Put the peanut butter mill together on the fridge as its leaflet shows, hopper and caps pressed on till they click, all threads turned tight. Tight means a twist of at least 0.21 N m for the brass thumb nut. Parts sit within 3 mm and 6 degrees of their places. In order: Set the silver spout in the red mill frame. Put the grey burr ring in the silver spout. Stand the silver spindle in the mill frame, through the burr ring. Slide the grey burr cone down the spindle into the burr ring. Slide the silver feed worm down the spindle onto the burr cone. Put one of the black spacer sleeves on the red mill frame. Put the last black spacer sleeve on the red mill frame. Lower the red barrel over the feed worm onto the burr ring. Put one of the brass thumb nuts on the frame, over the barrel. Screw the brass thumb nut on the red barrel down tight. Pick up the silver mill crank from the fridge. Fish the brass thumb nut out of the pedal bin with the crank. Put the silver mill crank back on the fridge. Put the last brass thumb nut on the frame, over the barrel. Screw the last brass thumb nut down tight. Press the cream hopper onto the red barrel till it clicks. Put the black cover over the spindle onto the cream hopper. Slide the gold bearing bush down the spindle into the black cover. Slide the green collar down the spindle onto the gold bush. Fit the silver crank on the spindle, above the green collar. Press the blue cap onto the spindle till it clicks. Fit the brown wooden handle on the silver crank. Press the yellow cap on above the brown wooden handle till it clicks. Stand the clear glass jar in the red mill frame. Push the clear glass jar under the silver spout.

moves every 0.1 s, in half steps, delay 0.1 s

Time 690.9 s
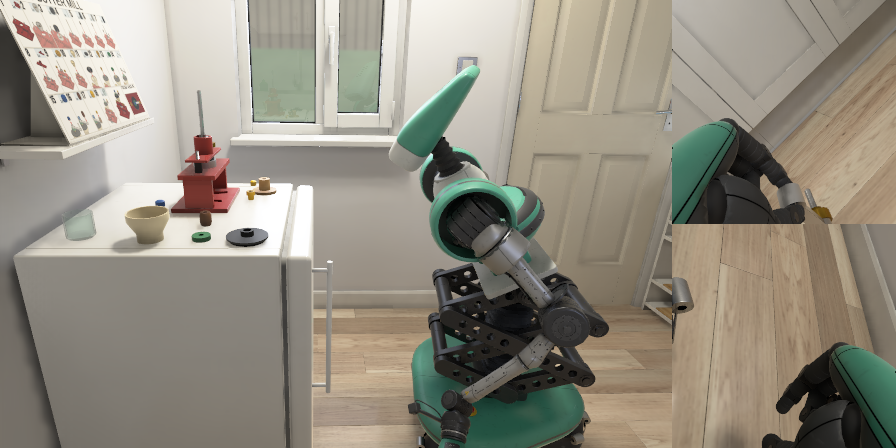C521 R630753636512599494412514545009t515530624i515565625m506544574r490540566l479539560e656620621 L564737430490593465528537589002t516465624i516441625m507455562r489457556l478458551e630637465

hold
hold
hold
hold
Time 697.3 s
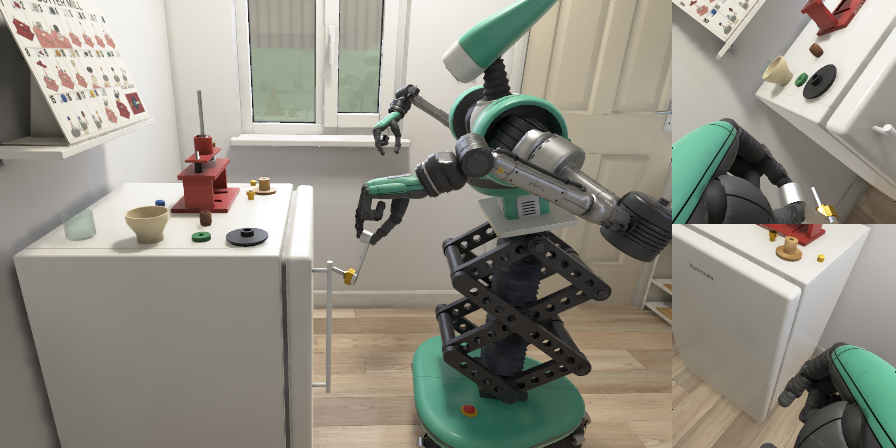C521 R545569622515593466404505473021t515522624i515572625m506544574r490540566l479539560e631565664 L517571435467594501586530459002t516464624i516440625m507455562r489457556l478458551e629566425

R461398457524520514500 L540448576515538493500e485498491
R461402457524520511500 L534450578517536492500
R462412461522518508500 L523454581517536489500
R465424466519516505500 L515454583517534489500
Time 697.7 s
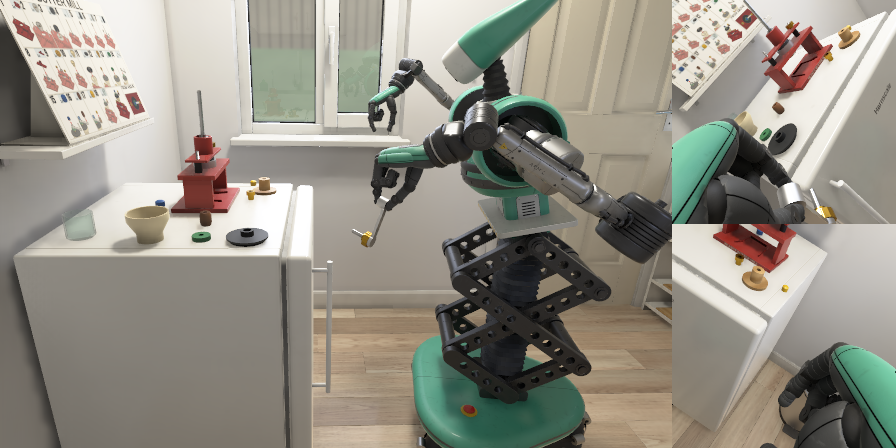C521 R537550614503598481401501487021t515522624i515572625m506544574r490540566l479539560e618545670 L524560451473595518574532441002t516464624i516440625m507455562r489457556l478458551e625565423

R478454479 L505456580517534489500
R491482492504504502500 L496456582517534486500
L485456584517534486500e425456470
R501500502 L476458583516532485500e422444473
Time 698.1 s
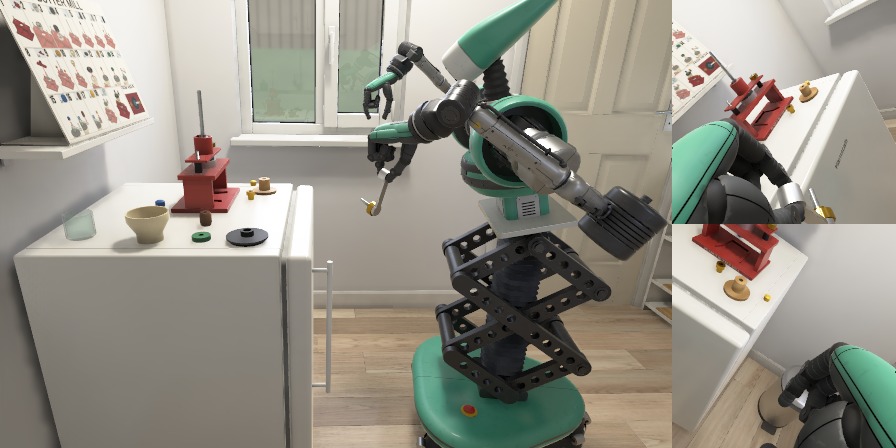C521 R533544612502599486400500491021t515522624i515572625m506544574r490540566l479539560e614535670 L524552468487594533562533429002t516464624i516440625m507455562r489457556l478458551e612559417

L470464572516528485500
L470470562513524487500
L479480537509516493500
hold
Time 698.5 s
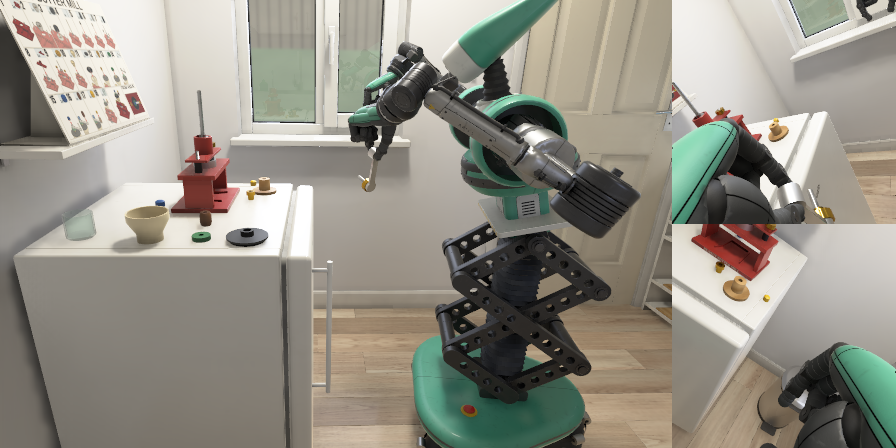C521 R533544612502599486400500491021t515522624i515572625m506544574r490540566l479539560e614536670 L519546481502591541552534422002t516464624i516440625m507455562r489457556l478458551e598549414

hold
L502498499
hold
hold
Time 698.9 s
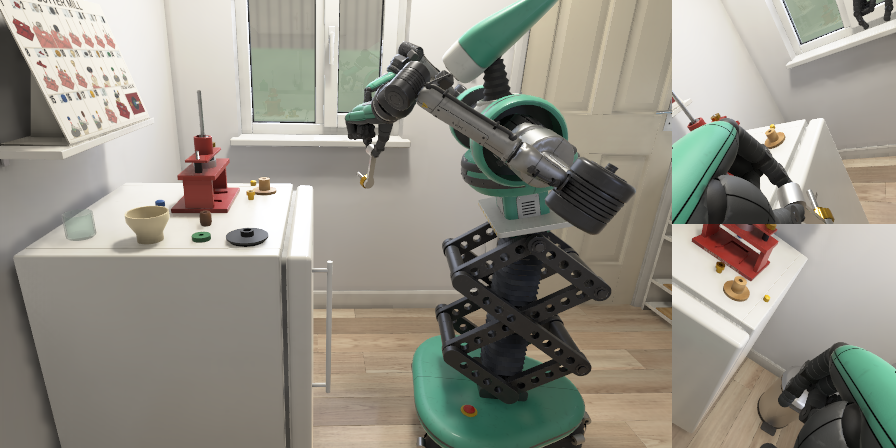C521 R534544612502599486400500491021t515522624i515572625m506544574r490540566l479539560e614536670 L519545481502591542552535422002t516464624i516440625m507455562r489457556l478458551e597549414

L500500500
hold
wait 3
R501500502
R500500503498502501500
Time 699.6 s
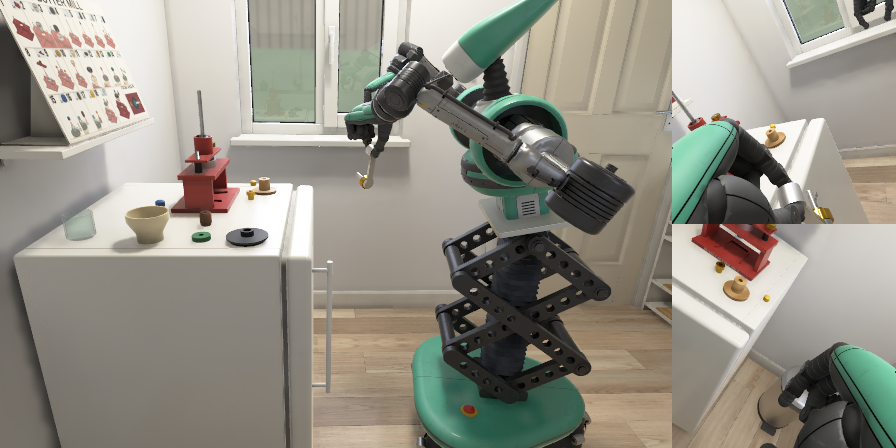C521 R534544612502599486400500491021t515522624i515572625m506544574r490540566l479539560e614536670 L519545481502591542552535422002t516464624i516440625m507455562r489457556l478458551e597549414

R499500506497502500500
R499500506497502500500
R498500507496504501500
R498500507496504501500
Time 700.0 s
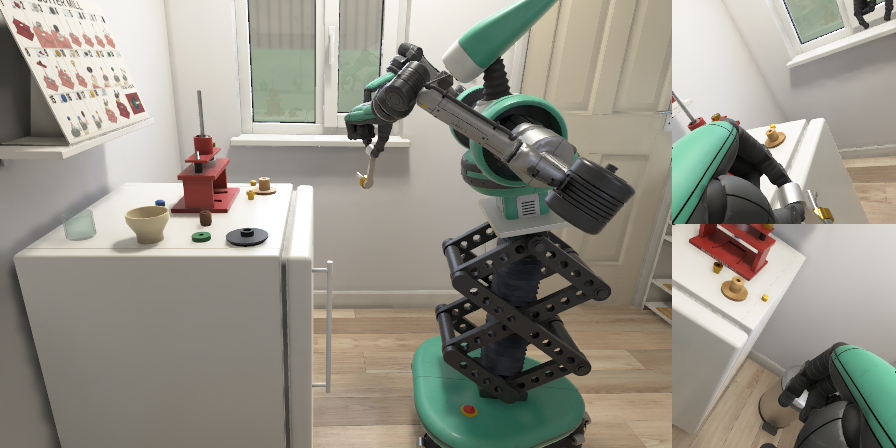C521 R533544613501599483400500494021t515522624i515572625m506544574r490540566l479539560e615537670 L519545481502591542552535422002t516464624i516440625m507455562r489457556l478458551e597549414

R498500507496504501500
R498500507493504501500
R495500507493504501500e502516499
R495500507493502501500e501516502 Le498500501
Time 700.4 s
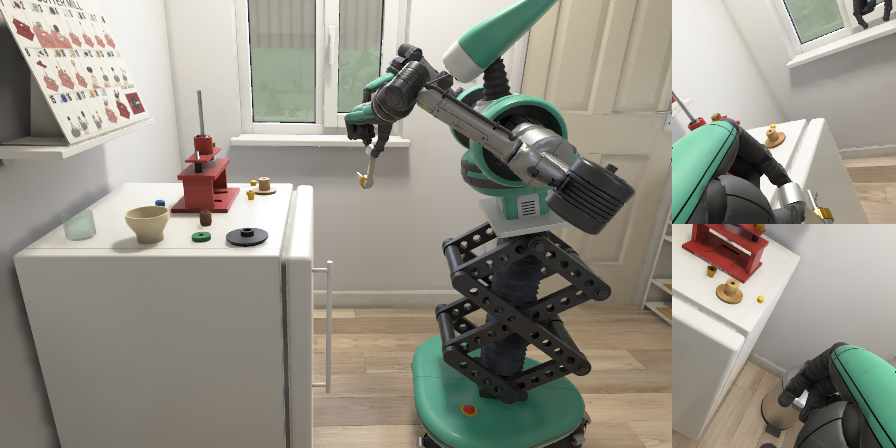C521 R533544614500598480400499496021t515522624i515572625m506544574r490540566l479539560e616539670 L519545481502591542552535422002t516464624i516440625m507455562r489457556l478458551e597549414

R494502505493502501500e501514502
R493498501491502502500
R493500498490500500500
R492500493488500502500
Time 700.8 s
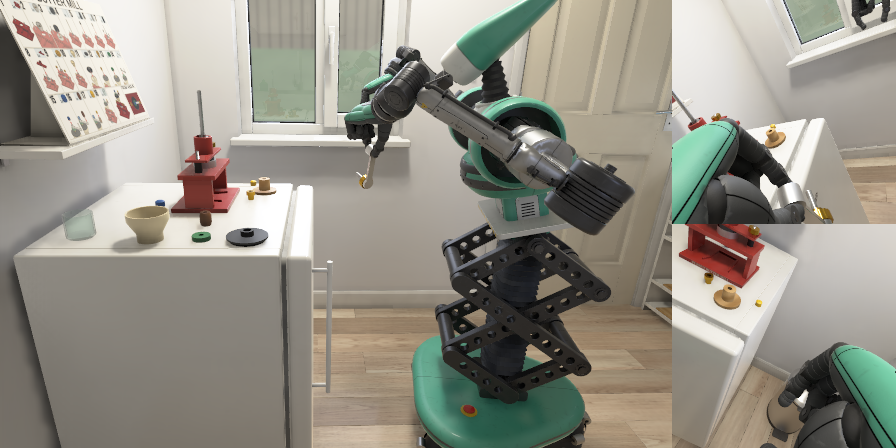C521 R531544614499597474400498497021t515522624i515572625m506544574r490540566l479539560e616541670 L519545481502591542552535422002t516464624i516440625m507455562r489457556l478458551e597549414

R490502490490498503500e500504500
R488502484491498502500
R488500482493496501500e496490501
R487498477493494501500e494484499
